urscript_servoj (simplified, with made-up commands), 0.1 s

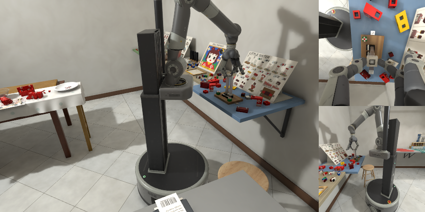R joints 10 4 38 125 -19 61 -18, 406 182 966, 0 0 -100, 85 53 0, 27, tips 0 -26 175, 30 102 174, 0 25 178, -30 102 174. Torso joints 685. Base. Camera 209 -1232 1427, -19 87 -45, 98 18 -7
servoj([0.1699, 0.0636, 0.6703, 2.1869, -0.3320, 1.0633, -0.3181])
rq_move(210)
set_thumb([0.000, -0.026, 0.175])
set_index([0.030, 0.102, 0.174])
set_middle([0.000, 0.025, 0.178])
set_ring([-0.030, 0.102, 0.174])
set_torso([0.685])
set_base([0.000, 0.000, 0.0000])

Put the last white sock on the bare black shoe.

servoj([0.1587, 0.1001, 0.6676, 2.2073, -0.3456, 1.0056, -0.2705])
rq_move(236)
set_thumb([0.000, -0.020, 0.174])
set_index([0.030, 0.108, 0.169])
set_middle([0.000, 0.017, 0.175])
set_ring([-0.030, 0.108, 0.169])
set_base([0.000, 0.000, 0.0001])
